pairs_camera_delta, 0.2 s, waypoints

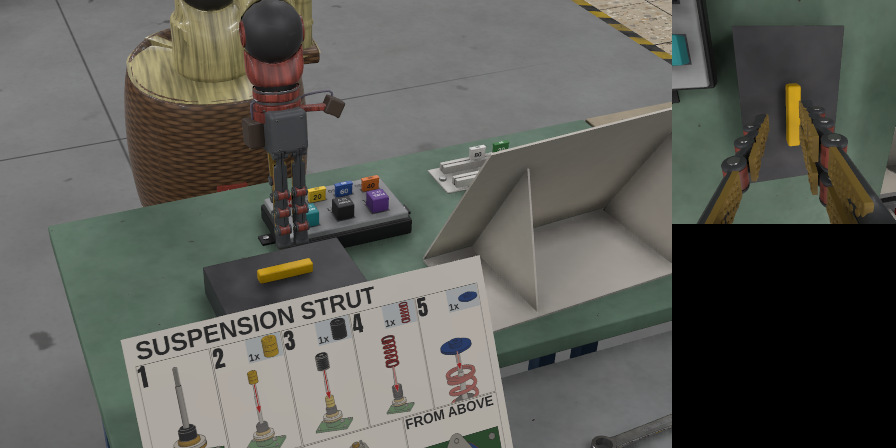R -70 4 1460, 5 92 39, 39 34 -86, 31. Camera 1745, 0 -83 -55

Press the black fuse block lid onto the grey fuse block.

position x=-1 y=+16 z=-20 rotation rx=+8.9 ry=-1.3 rz=+1.7
